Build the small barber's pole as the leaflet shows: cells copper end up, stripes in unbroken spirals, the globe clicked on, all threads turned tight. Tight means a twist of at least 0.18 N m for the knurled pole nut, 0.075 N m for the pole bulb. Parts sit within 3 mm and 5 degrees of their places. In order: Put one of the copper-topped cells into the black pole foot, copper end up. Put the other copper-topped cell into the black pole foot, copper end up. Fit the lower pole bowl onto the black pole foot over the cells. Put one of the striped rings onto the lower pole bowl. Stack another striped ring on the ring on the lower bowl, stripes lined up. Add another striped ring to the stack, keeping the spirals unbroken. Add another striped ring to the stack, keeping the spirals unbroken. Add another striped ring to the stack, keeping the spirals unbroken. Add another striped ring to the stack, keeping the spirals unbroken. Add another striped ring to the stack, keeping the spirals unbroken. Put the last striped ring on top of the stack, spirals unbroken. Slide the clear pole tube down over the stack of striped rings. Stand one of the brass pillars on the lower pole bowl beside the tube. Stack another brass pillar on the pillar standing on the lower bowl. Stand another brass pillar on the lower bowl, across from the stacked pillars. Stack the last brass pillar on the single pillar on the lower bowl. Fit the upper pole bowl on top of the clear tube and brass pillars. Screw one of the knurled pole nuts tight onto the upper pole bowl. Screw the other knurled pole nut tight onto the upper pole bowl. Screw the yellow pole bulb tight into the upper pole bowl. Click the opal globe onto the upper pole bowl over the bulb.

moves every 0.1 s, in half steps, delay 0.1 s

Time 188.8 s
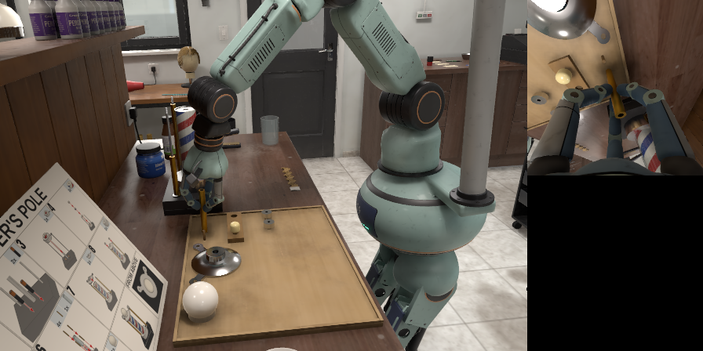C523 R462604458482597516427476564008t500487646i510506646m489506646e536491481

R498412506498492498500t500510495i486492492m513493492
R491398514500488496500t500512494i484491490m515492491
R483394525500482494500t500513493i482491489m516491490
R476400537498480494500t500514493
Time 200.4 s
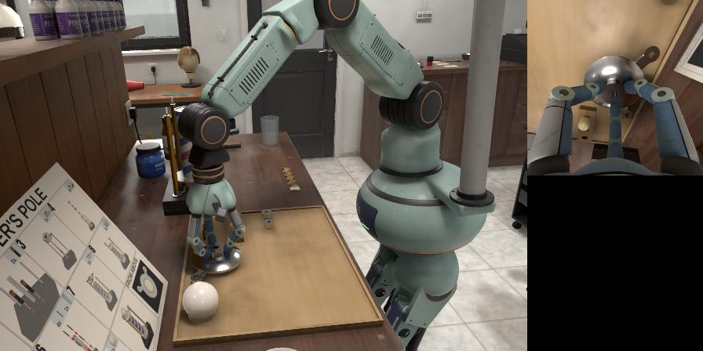C523 R471613428501600500402501519030t500476646i519512646m481512645e530501469

R499402510t500524488i470481479m529482480
R497398516t500527486i467480476m532480477
R495398522t500528485i466479474m533479475
R491400528
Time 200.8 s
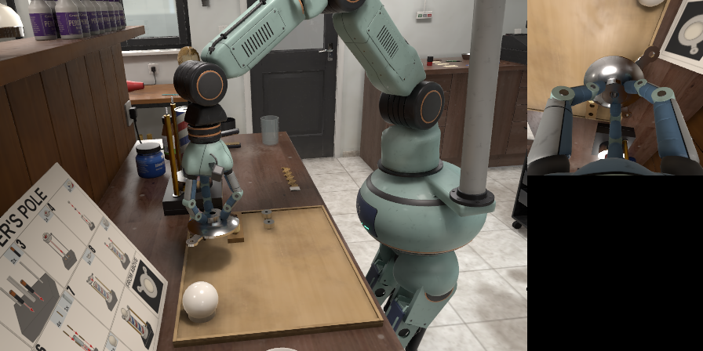C523 R471593430500600499402501519030t500476646i519512646m481512646e536493474

R490404539
R486408547
R483416557
R481422565
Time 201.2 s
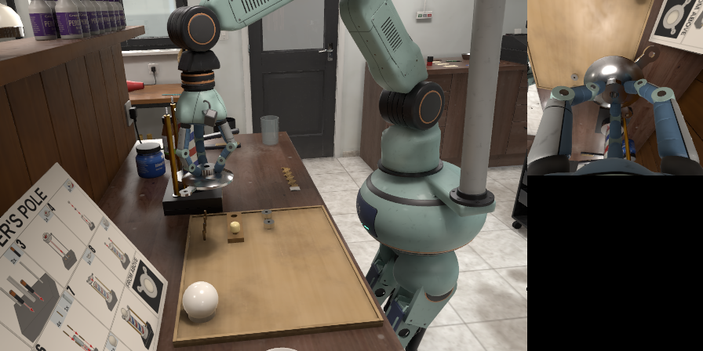C523 R469572438501600499402501519030t500476646i519512646m481512645e541487481

R480430575
R476440581
R474448587
R475458591
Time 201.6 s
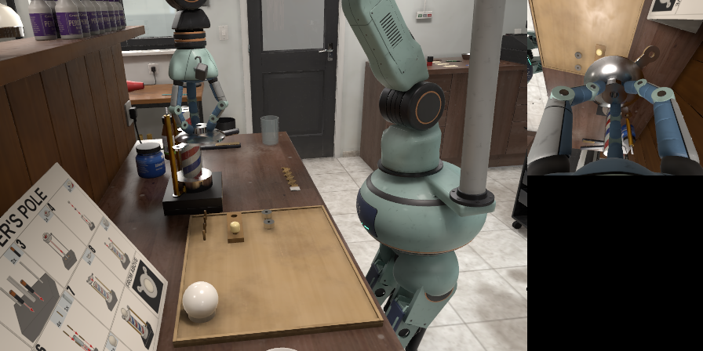C523 R464556454501600499402501519030t500476646i519512646m481512645e543484488

R473464596
R471468596
R471470596
R473470594
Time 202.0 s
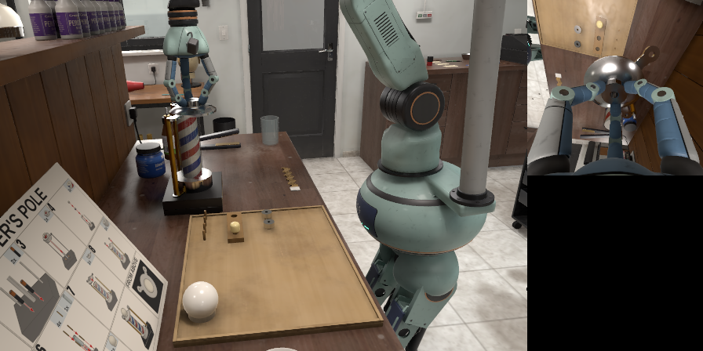C523 R458548474501600499402501519030t500476646i519512646m481512645e542483495

R473470596
R473474596
R475486589
R476500577
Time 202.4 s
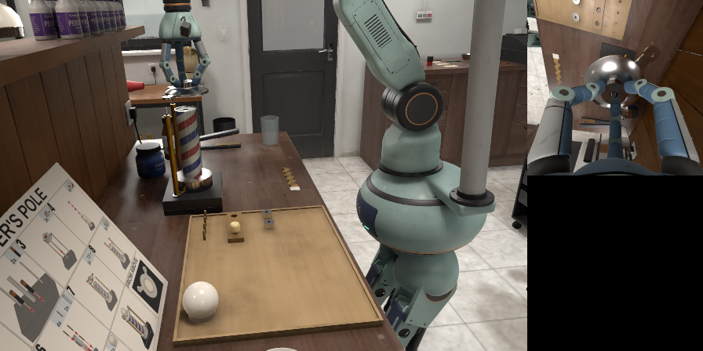C523 R452542496501600499402501519029t500476646i519512646m481512645e538485502

R485520549
R495532520
R500522504
R500506500
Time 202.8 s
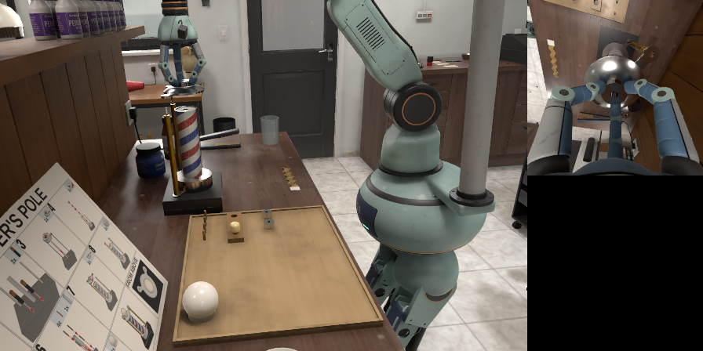C523 R448545507501600499402501519029t500476646i519512646m481512645e535487506

hold
hold
R500506498502504500500
R500514496500506500500
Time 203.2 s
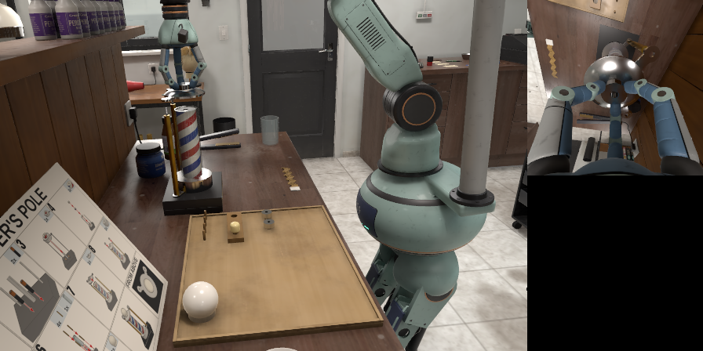C523 R448546507501600499402501520029t500476646i519512646m481512645e535487506

R500516496
R500514500500502500500
R500510500
R500510500
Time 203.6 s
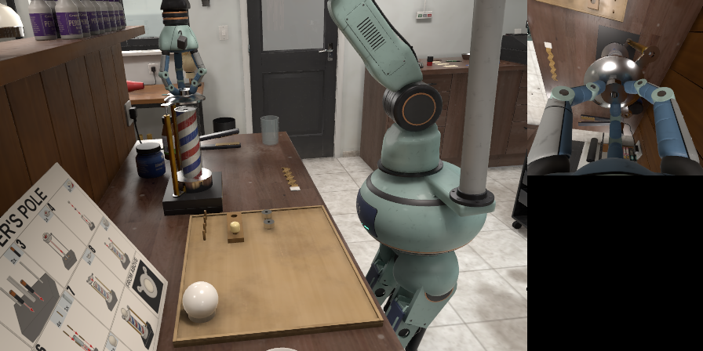C523 R448550507501600499403501523029t500476646i519512646m481512645e535487506

R500510500t500528484i467478475m532478475
R500512500
R500516500
R500520500
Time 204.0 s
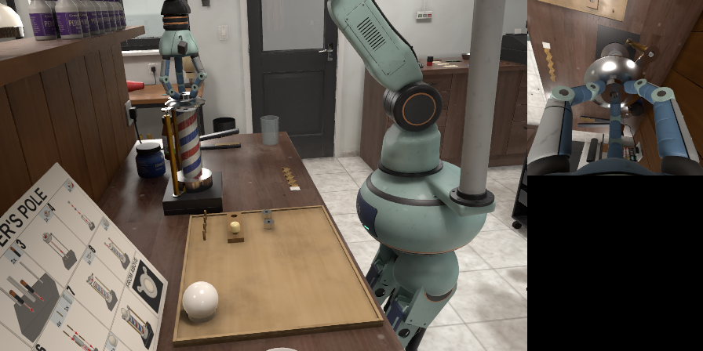C523 R448553507501600500403501523029t500476646i519511646m481511645e535487506

R500514500
hold
hold
Rt500522489i474483483m526483483
Rt500508497i490494496m510494496
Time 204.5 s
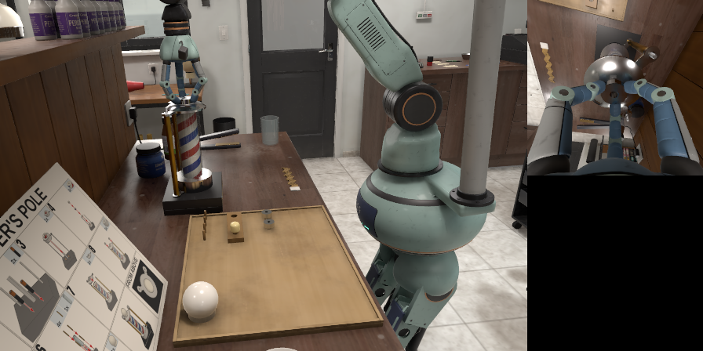C523 R448555507501600499403501523030t500476646i519511646m481511645e535487506

Rt500499500i501500500m499500500
Rt500497500i502502500m497502500
Rt500496500i504502500m496502500
Rt500492500i509505500m492504500
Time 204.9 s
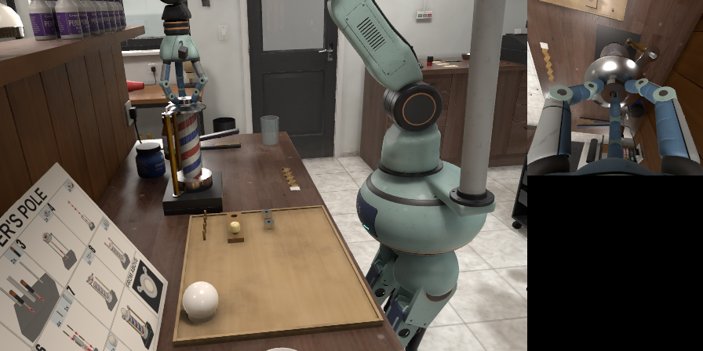C523 R448555507501600499403501523035t500473646i521513646m478513646e535487506

Rt500494500i510505500
Rt500497500i506503500
Ri501501500
hold
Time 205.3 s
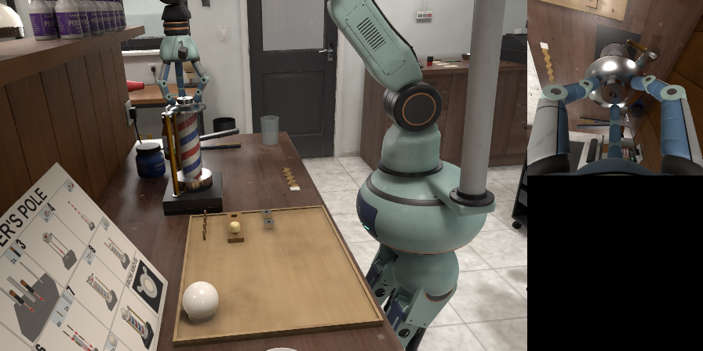C523 R448555507501600500403501523051t500466646i529517646m471516646e535487506

R500498500
R500484500
R502470500
R502478500
hold
